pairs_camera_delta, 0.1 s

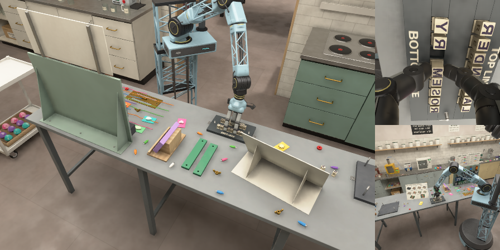R 296 -18 1739, -3 80 61, -44 53 -72, 12, tips 0 -19 175, 30 95 176, 0 16 177, -30 95 176. Base. Camera 1192, -1 -75 -66

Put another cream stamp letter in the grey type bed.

position x=+0 y=+3 z=+2 rotation rx=-0.1 ry=+0.0 rz=+0.0 grip=-12 thumb thumb_x=+0 thumb_y=+7 thumb_z=-3 index index_x=+0 index_y=+0 index_z=+0 middle middle_x=+0 middle_y=-11 middle_z=-4 ring ring_x=+0 ring_y=+0 ring_z=+0 | base forward=+0 left=+0 turn_left=+0.0
